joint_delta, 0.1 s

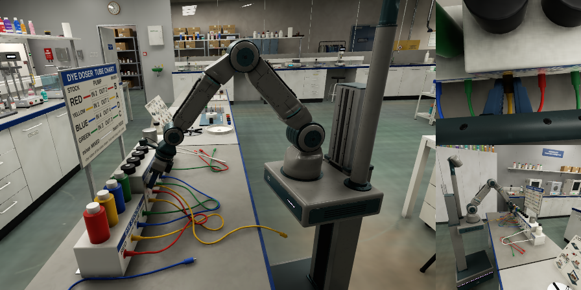R joints 2 35 -4 107 -6 11 13, 651 -66 123, 45 -10 -89, -22 -98 0, 13. Torso joints 553. Base. Camera 581 835 599, -20 -91 -35, -97 22 -3

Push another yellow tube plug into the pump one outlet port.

R501499500502500499499515 B500500500
